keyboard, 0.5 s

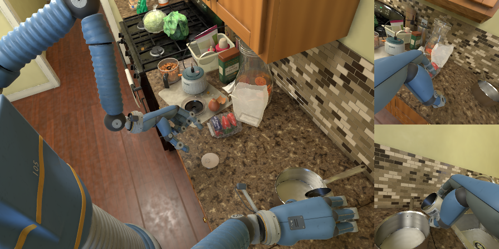R 318 838 335, 59 72 36, 80 -56 -19, 72, tips 27 24 198, 37 121 200, 7 122 199, -22 120 193. L -95 846 668, 69 62 -37, -47 0 -88, 66, tips 26 -12 198, 27 -138 200, 11 -70 120, -18 -64 106. Camera 1914, -10 75 65, 99 13 0

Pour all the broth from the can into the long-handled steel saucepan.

R> a2 f2 w7 k13 l5 x15
